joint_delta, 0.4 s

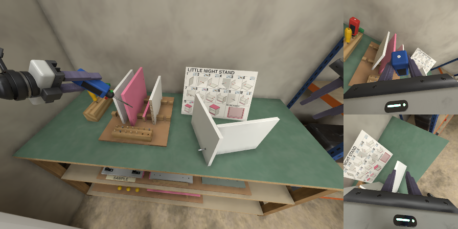R joints 89 71 -59 121 79 -104 108, 460 -363 358, 46 -14 -88, -82 -45 -36, 36. L joints -1 126 -17 124 119 10 46, 539 333 360, 86 -33 -39, 5 -71 71, 42. Torso joints 392. Base. Head 6 43. Camera 152 8 586, 72 7 -69, 10 -100 0

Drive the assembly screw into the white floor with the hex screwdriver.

R471416467367501484498500 L475395413524483628471490 B500500500
